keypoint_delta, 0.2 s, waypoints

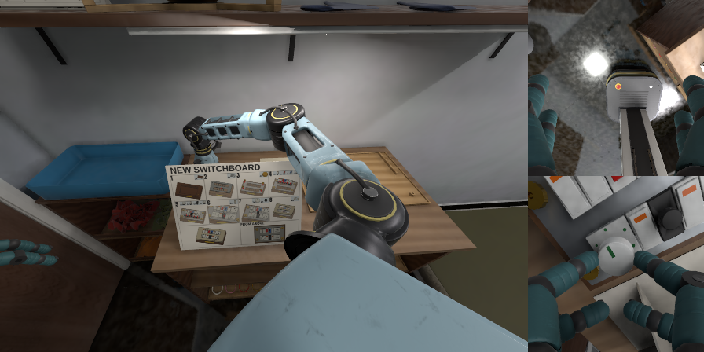R -215 526 503, 0 100 1, 90 1 -44, 28, tips 19 -22 132, 19 22 131, -19 14 109, -19 -14 109. L -463 353 76, 0 100 0, 58 0 81, 112, tips 19 66 131, 19 -66 131, -19 -66 131, -19 66 131. Base. Head -54 46. Camera 625, 0 72 70, 100 0 0

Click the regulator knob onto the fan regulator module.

R498508501514501494487501507t500507498i500489496m500500500r500500500 L500500500500500501500500501 B500500500 E501500
